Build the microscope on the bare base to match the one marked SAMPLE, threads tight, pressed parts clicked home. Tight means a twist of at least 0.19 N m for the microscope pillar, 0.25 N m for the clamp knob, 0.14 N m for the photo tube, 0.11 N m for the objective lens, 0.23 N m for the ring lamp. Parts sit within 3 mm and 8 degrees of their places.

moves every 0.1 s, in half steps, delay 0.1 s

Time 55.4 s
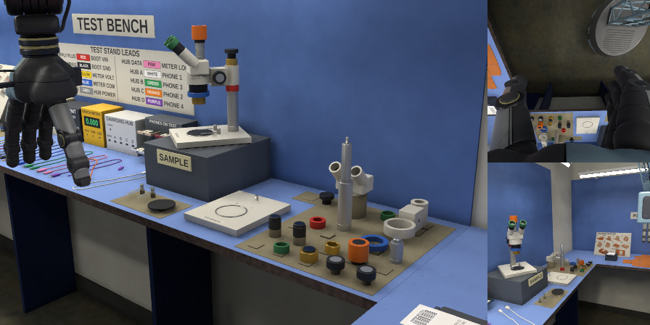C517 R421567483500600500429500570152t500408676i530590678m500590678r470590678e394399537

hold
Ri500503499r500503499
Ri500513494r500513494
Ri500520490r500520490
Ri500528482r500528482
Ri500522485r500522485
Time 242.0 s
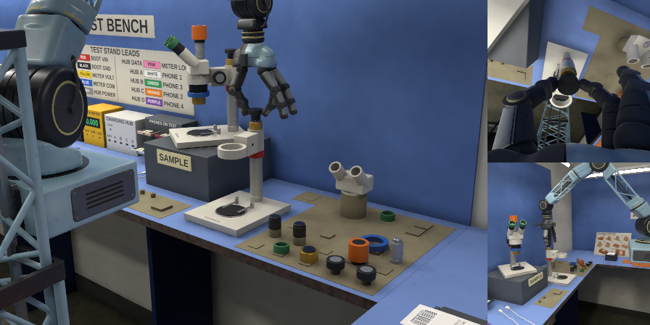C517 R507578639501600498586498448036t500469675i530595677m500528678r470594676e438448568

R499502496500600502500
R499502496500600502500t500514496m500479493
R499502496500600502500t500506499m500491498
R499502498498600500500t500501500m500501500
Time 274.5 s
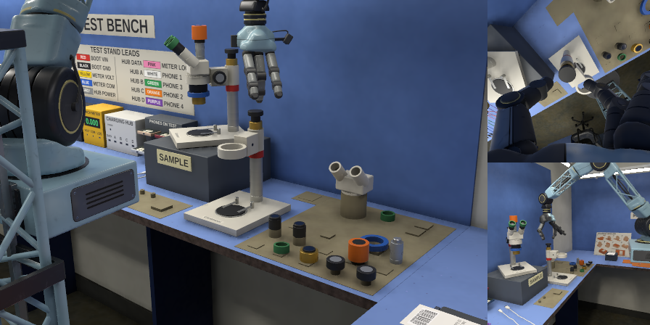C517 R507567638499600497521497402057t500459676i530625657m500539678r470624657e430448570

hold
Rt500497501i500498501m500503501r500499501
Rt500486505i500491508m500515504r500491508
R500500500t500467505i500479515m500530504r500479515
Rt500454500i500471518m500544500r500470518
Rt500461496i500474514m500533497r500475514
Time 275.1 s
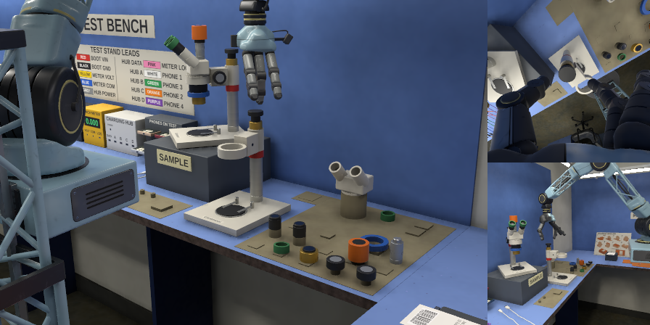C517 R507567638499600497521497402084t500446680i530617664m500553682r470617664e430448570

Rt500474494m500520496r500485507
Rt500489496m500510497
hold
hold
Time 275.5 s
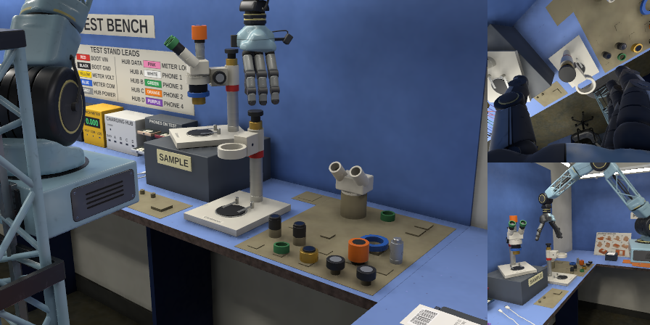C517 R507567638499600497521497402152t500409676i530592677m500587679r470592677e430448570

R513506497500496500500t500502500i500495501m500496500r500495501
R529516493500492500500t500506500i500492501m500492500r500492501
R557532486500484500500t500510500i500489500m500489500r500490500
R582544479500478500500t500511500i500489500m500490500r500490500
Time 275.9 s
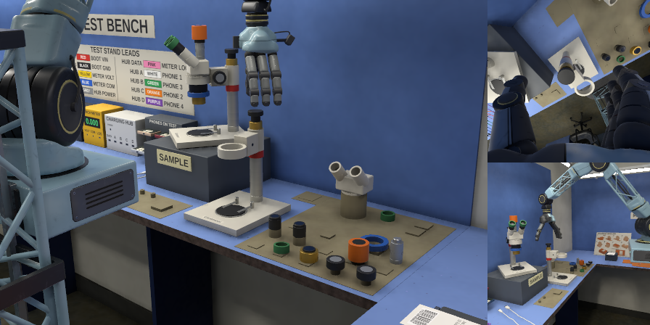C517 R509568638499600497524497403152t500411676i530587678m500585679r470587679e432449571

R603554475502472500500t500510499i500490499m500490499r500490499
R613560471502468500500t500508500i500490500m500490500r500489500
R617562470502466499500t500507500i500490500m500489500r500489500
R615562469502466499500t500506500i500489500m500489500r500489500
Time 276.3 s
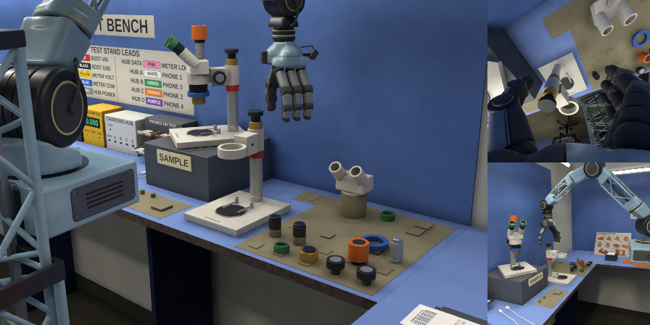C517 R528579633499600497542497409126t500423676i530573678m500572678r470573678e446456575

R615562471502466499500t500507500i500490500m500491500r500490500
R615560471502468499500t500508500i500496500m500496500r500496500
R608556474502470499500t500508500i500496500m500497500r500496500
R595550475502472499500t500502500i500499500m500499500r500499500
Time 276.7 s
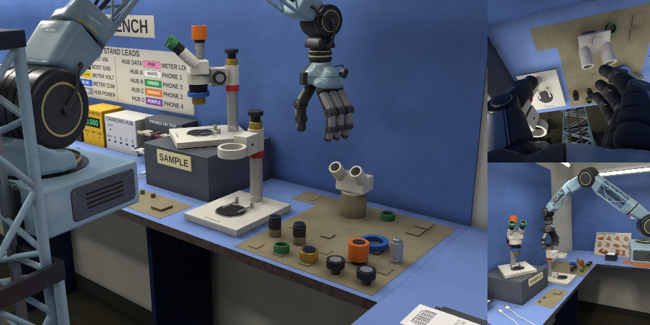C517 R551591627499600497562498422108t500430676i530562678m500561678r470562678e465467576

R578542478500478498500t500504500i500494500m500495500r500494500
R560534484500482498500t500500499i500499500m500499500r500499500
R541522492502488499500t500503499
R524512494502492499500t500504500i500499500m500499500r500499500
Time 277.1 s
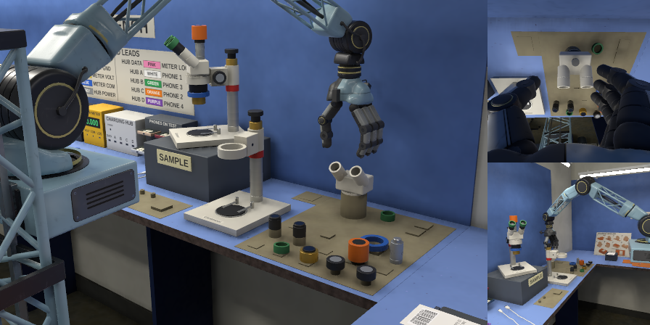C517 R568600623499600497575499433101t500434676i530558678m500558678r470558678e479477575

R511504497t500514500i500494500m500494500r500494500
Rt500502500i500501500m500501500r500501500
Rr500502500
R500500500t500496500
